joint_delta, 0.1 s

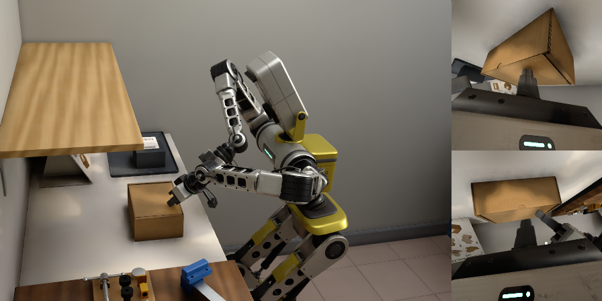R joints 144 1 -115 123 68 -61 119, 405 63 936, 80 19 -57, -23 97 0, 0. L joints 128 50 -124 113 109 -38 2, 486 120 900, 41 -51 -76, 78 62 0, 0. Torso joints 238. Base. Camera 784 1537 1779, -28 -86 -43, -96 28 7

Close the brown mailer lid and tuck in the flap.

R504546476522465523463515 L500498521485530472467515 B500500500
